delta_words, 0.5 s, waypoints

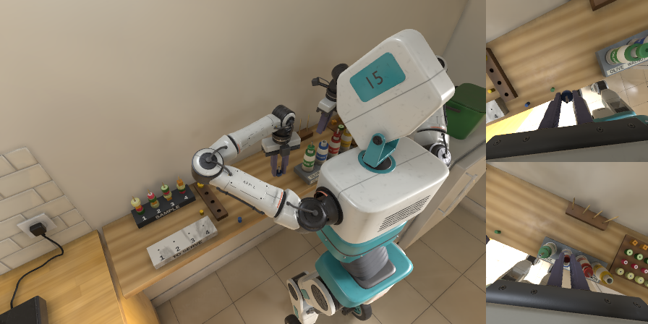R 294 744 916, -11 99 10, 67 0 74, 15. L 102 795 730, -1 100 0, 95 1 30, 28. Base. Camera 921, -3 71 70, 100 4 0

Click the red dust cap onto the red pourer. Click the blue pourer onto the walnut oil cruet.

R right 79 up 15 away 23 tipright 1 close 15 L right 106 up 39 away 36 tipaway 0 close 27 B500500500
